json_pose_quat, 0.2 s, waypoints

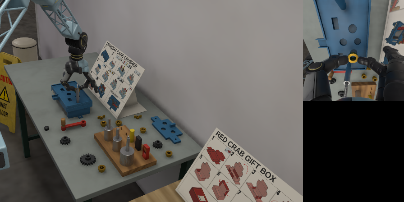R 627 515 118, -1 -1 -100, 99 -11 -1, 23, tips 0 -26 158, 30 94 176, 0 21 160, -30 94 176. Base. Camera 86 -879 973, 51 69 -52, 83 -54 10
{"arm": {"position": [0.627, 0.515, 0.118], "rotation": [0.001, -0.744, -0.668, 0.005], "gripper": 0.023, "thumb": [0.000, -0.026, 0.158], "index": [0.030, 0.094, 0.176], "middle": [0.000, 0.021, 0.160], "ring": [-0.030, 0.094, 0.176]}, "base": [0.000, 0.000, 0.000]}

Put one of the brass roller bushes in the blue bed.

{"arm": {"position": [0.627, 0.514, 0.101], "rotation": [0.001, -0.744, -0.668, 0.000], "gripper": 0.008, "thumb": [0.000, -0.017, 0.154], "index": [0.030, 0.094, 0.177], "middle": [0.000, 0.007, 0.153]}}
